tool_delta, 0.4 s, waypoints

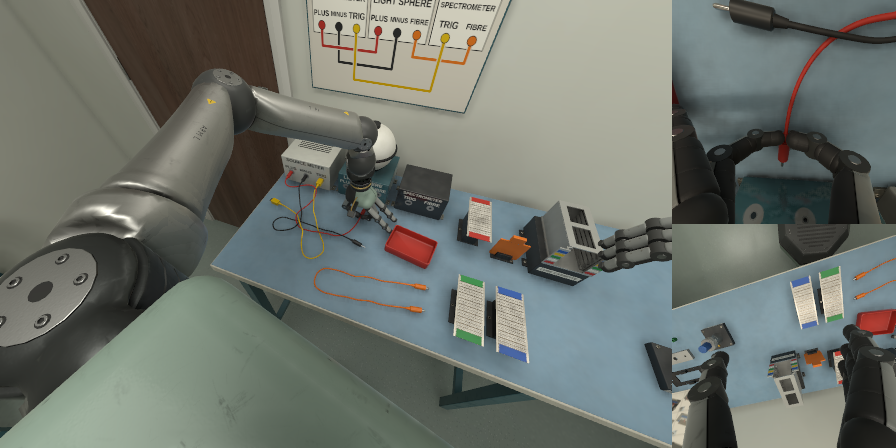R 458 304 151, 0 100 0, -84 0 55, 126, tips 0 -75 145, 23 74 147, 0 74 147, -23 74 147. L 81 620 523, 8 100 3, -90 6 43, 1, tips 0 12 130, 23 -103 129, 0 -7 132, -23 -103 129. Base. Head 33 51. Camera 1474, 0 78 62, 100 0 0

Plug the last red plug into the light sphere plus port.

R500500500 L500501500500500500499t500497497i500506505m500506496r500506505 B500500500
